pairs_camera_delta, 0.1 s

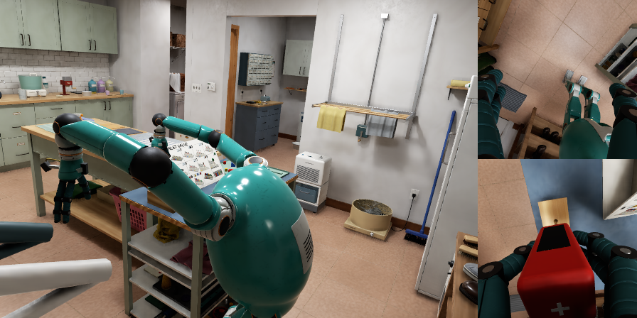R -413 28 1694, -9 94 33, 64 -20 74, 36, tips 0 -28 145, 12 24 146, -12 27 147. L -473 135 945, -7 95 30, 3 -30 95, 126, tips 0 75 145, 12 -74 147, -12 -74 147. Base. Camera 1597, 7 -95 -29

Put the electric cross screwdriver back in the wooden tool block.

R: position x=+0 y=+7 z=+3 rotation rx=+0.0 ry=+0.0 rz=+0.0 grip=-15 thumb thumb_x=+0 thumb_y=+26 thumb_z=-10 index index_x=+0 index_y=-18 index_z=-6 middle middle_x=+0 middle_y=-20 middle_z=-7 | L: position x=+0 y=+0 z=+0 | base forward=+0 left=+0 turn_left=+0.0
